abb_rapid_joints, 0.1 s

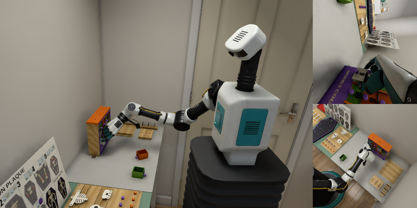R joints 23 33 82 70 -62 -106, 595 -373 112, 72 -12 -69, 17 99 0, 24, tips 16 20 124, 15 74 125, 7 45 63, -10 43 56, -22 42 51. Torso joints 395. Base. Camera 390 795 831, -7 -92 -39, -100 5 5
MoveAbsJ [22.6,33.2,82.1,70.2,-62.1,-106.0], vmax, fine, tool0;
g_MoveTo 24.0;
Set_thumb [15.9,20.2,123.8];
Set_index [15.1,73.8,125.0];
Set_middle [6.5,44.7,62.8];
Set_ring [-10.0,43.2,55.9];
Set_little [-22.0,41.6,51.3];
Set_torso [395.2];
Set_base [0.0,0.0,0.0];

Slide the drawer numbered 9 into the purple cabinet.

MoveAbsJ [23.0,33.0,81.7,70.0,-62.3,-106.1], vmax, fine, tool0;
g_MoveTo 8.7;
Set_thumb [17.1,35.1,120.9];
Set_index [17.2,58.8,122.0];
Set_middle [6.5,44.7,62.7];
Set_ring [-10.1,43.5,55.7];
Set_little [-21.2,40.7,51.6];
Set_base [-0.1,0.0,0.0];
